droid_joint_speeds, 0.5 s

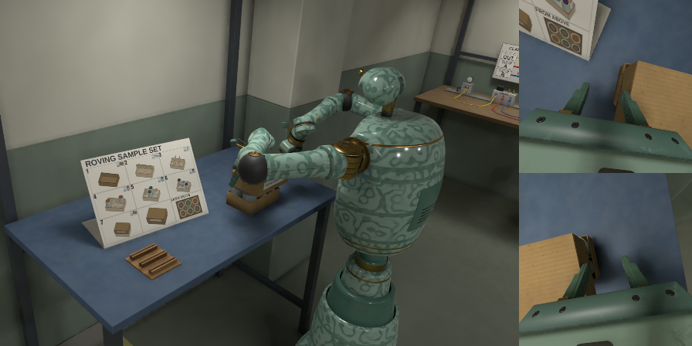R joints 104 7 -101 104 -141 98 67, 463 36 153, 43 1 -91, 5 -100 2, 57. L joints 104 73 -103 131 -141 88 42, 446 310 156, 42 4 -91, 8 -100 -1, 57. Torso joints 337. Base. Camera -588 1422 937, 58 -69 -44, -73 -67 9

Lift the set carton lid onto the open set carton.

[-0.15, 0.02, -0.03, -0.24, 0.01, -0.19, -0.14, 0.43, -0.12, -0.20, -0.02, -0.27, 0.00, -0.11, 0.00, 0.44, 0.000, 0.000, 0.000, 0.000]
